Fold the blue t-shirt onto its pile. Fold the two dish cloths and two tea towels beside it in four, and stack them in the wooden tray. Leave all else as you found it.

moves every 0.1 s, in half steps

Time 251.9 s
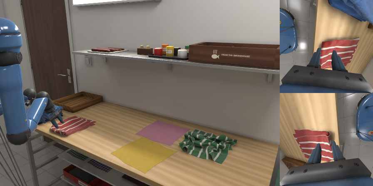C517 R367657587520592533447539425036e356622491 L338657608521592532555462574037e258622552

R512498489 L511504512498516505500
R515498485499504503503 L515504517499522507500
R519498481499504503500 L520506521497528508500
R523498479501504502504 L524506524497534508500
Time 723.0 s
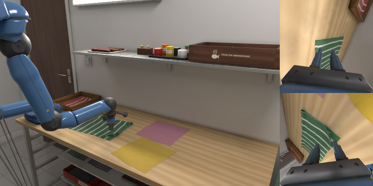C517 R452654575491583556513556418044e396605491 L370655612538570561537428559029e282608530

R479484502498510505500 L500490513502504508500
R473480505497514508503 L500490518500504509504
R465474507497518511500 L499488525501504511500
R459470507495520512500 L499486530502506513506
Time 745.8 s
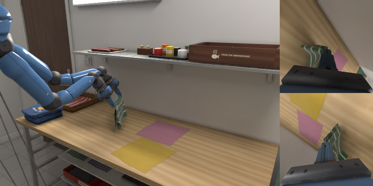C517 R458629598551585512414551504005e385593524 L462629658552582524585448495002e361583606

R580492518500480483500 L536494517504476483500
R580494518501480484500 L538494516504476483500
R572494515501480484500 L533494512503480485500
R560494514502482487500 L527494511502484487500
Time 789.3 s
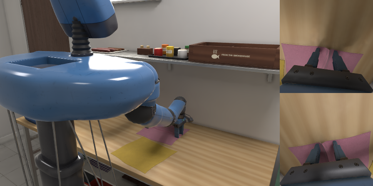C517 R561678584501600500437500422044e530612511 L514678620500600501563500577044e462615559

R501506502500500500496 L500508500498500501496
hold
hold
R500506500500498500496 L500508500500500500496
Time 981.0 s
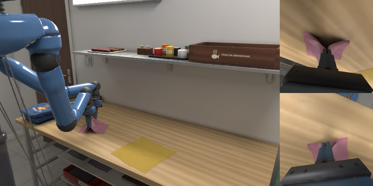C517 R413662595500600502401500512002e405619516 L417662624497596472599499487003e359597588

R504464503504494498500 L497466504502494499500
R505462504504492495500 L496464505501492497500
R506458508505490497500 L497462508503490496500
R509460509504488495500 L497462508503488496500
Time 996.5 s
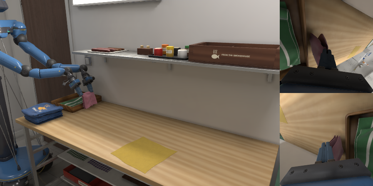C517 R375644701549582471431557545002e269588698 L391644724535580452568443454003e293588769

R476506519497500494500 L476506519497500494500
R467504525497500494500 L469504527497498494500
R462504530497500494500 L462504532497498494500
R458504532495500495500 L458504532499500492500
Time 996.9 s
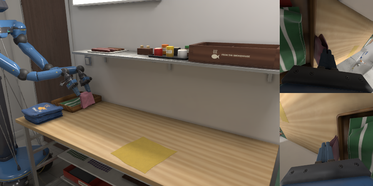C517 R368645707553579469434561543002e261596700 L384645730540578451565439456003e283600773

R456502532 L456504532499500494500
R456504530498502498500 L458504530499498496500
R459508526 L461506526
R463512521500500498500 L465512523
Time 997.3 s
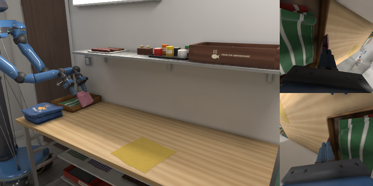C517 R358646713554578468435563543002e253603702 L375646736542576451564437456003e272609777

R467514521 L467516521
R468518519 L467518521502500498500
R467520521 L467520521
R467522521 L469522521
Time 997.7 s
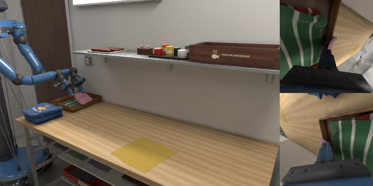C517 R351650718554577468435563542002e247607702 L367651741543576452564437456003e264614780

R468524519 L468524519500498500500
R470524518 L468526519
R468524519 L470526518
R468524519 L470524518502500500500
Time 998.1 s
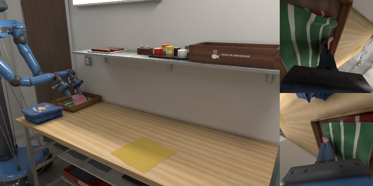C517 R344656722554577468435563542002e242610703 L360657745543576452564437457003e257617782

R470524516500500502500 L470522518502500502500
R470522518503500504500 L471524520503500504500
R468524519505500505500 L470524518503500504500
R470522516505500505500 L472522516505500505500
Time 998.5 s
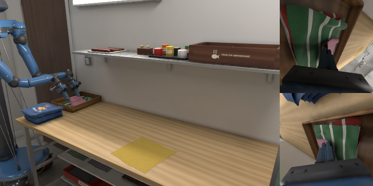C517 R337661726552580470433560544002e238612703 L354662750541578454566439455003e250620783

R474520516503500506500 L472522518505500505500
R476520514503500506500 L476520516503500504500
R478518513 L480516513503500504500
R481512511502500502500 L483512510
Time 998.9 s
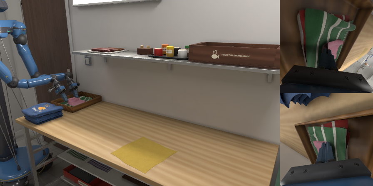C517 R332665729550582471431557545002e236613703 L349666753539581456568442454003e247621784

R487510508 L487510508
R491506505500500502500 L491508505
R494504503 L495504505502500502500
hold
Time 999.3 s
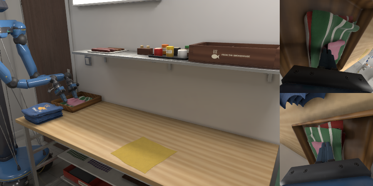C517 R330667730549582472431557545002e235613703 L347668754538581456568443454003e245621784

R498500500
hold
hold
R498500500 L496500501
R496502503 L494502503
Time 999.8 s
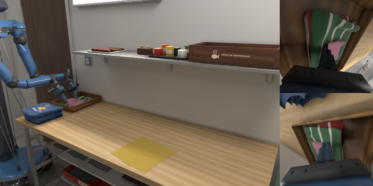C517 R330667730549582472431557545002e234613703 L347668754538582456568443454003e245621784

R493504505 L493506505
R489506506 L491506507
R490506503 L491504505
R492502503500500500510 L492502503500500500510
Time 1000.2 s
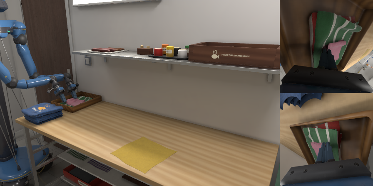C517 R328668731549582472431557545002e233614703 L345669755538582456568443454003e243622784

R496500503500500500508 L496502503500500500507
hold
hold
R500500500
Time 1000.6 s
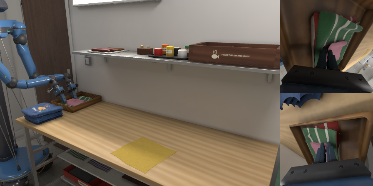C517 R328668732549582472431557545010e233614703 L345669755538581456568443454013e242622785

hold
hold
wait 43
R500500500500500500507 L500498500500500500507
R498498500 L498498500
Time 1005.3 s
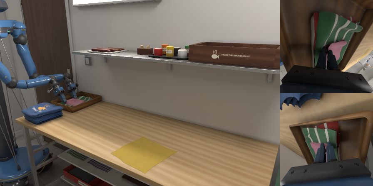C517 R328668732549582472431557545012e233614703 L345669755538581456568443454010e242622785

R496496503500500500508 L496498503500500500508
R492496503 L493496505
R491492505 L491492505
R487488508 L487488508
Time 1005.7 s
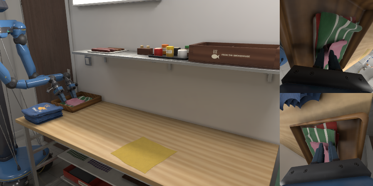C517 R326667732549582472431556545018e232614703 L343668756538582456568443454018e241622785

R483482510 L483482510
R479476511 L479476511
R479470511 L479470511
R479466511 L480468513
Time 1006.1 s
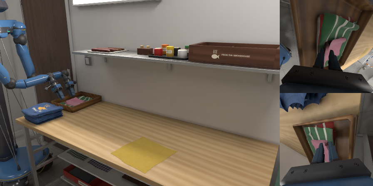C517 R322661735549582472431557545018e230615703 L339662759538582456568443454018e237623785

R481464511 L482464513
R485464510 L485464510
R489468508 L489468506
R495480505 L492482503
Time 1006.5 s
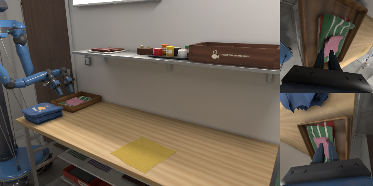C517 R319655737549582472431557545018e228616704 L336655761538581456568443454018e235623786

hold
R500498500
hold
L502496500
R500492498 L502490498
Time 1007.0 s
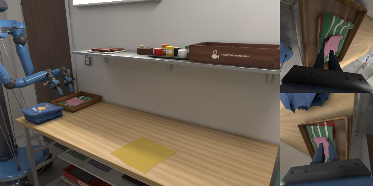C517 R319654737549582472431557545018e228616704 L336655761538582456568443454018e235623786

R501480494502500502504 L501480496502500502504
R502470488503500504500 L503470495
R503462481503500504509 L507462491503498504509
R502456473503498506500 L508454487505496505500
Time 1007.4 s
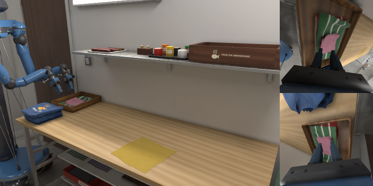C517 R319646734547584474429554546027e229616703 L337647760537583458570446453027e238623785

R501452465503496508505 L510452484507496505505
R500456460505496507500 L512456482507494505500
R500464456505496505505 L510466482507494505505
R499470450503496506500 L509470480507494503500
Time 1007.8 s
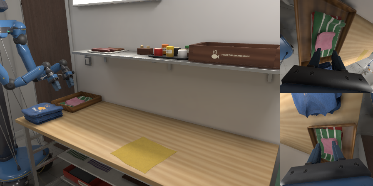C517 R319637725543587478425549545037e230616700 L339638756535587465574451454037e245621784

R498474442501496506505 L509472479508492503505
R497476434501494508500 L509476477509490505500
R496478426503494508506 L509478475508490503506
R494482418501494506500 L506482473508488503500
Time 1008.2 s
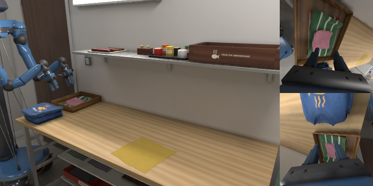C517 R319632709539590482421544542048e231617694 L341633751536590473578456457048e251619780

R492486416501492506504 L506484473508488503504
R493490422501492506500 L503488475508490503500
R494492432499494506500 L501492480506490501500
R497496448499496504500 L502496486506492501500
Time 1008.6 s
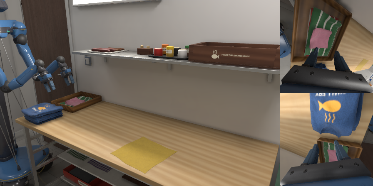C517 R317630693536592484416540538052e230618688 L342631745536591482583460461052e254618776

R497498464500498502500 L501498490504496501500
R497500480
R499500494498500500503
L500500500
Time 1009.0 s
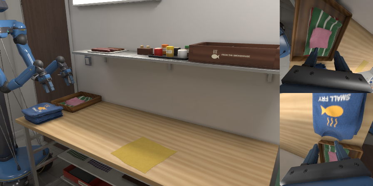C517 R317630689536592484416539537052e229619686 L342631744536592483583461461052e255617775

R500498502500500500500
hold
R500500498500500500503
hold
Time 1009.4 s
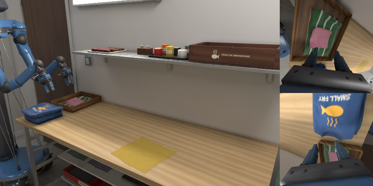C517 R317630689536592484416539537055e229619686 L342631744536592483583460461052e255617775

hold
hold
B499498500
B498493500
B496485500
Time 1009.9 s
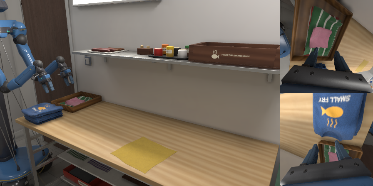C517 R316630688536592484416539537055e229619685 L341631744536592483583460461052e254617774

B493477500
B490470500
B488464500
B487458500
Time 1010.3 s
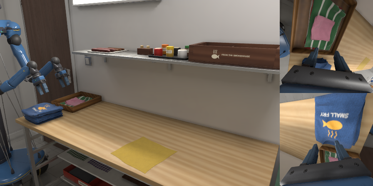C517 R308630674536592484416539537055e222619673 L333631730536592483583461461052e248617763

B486455500
B485452500
B485450500
B485449500
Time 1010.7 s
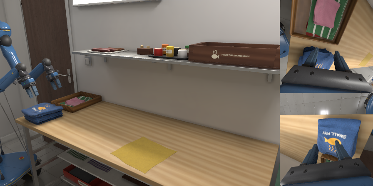C517 R297630655536592484416539537055e211619654 L322631710536592483583460461052e237617743

B485451500
B485453500
L500500502500498500500 B486455500
B487459500
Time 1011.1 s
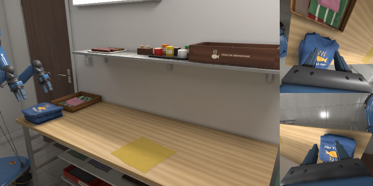C517 R286630635536592484416539537055e199619634 L311631691536592484583460462052e225617724

B489464500
B491471499
B493478499
B495485500
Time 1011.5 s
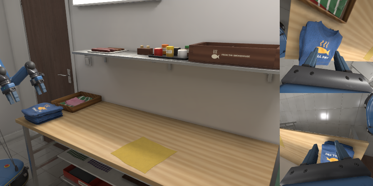C517 R279630624536592484416539537055e192619622 L304631679536592484583461462052e218617711

B498492501
B501495502
B504488506
R502500502 B508475512
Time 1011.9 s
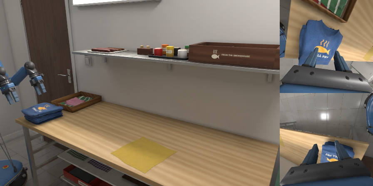C517 R280630623536592484415539536055e192619618 L304631679536592483584460463052e217617708

B512462518
B515452522
B518445525
B520442528
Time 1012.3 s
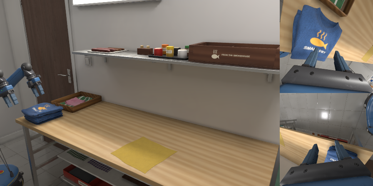C517 R285630607537592487413539530055e197618600 L305631664537592487586460469052e217617691

B520442529
B519446527
B517451524
B514459521
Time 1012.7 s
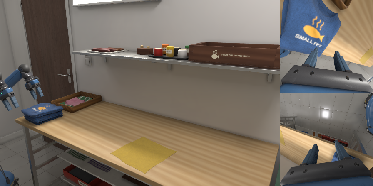C517 R294630593538592490411539523055e207619578 L309631652538592490589461476052e218617670

B510468516
B506479510
B503491505
B502497503
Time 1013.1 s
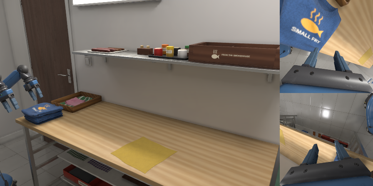C517 R296630589538592492410539520055e211618569 L310631648538592491589461478052e219617662

B505495505
B509489510
B514484515
B518479519
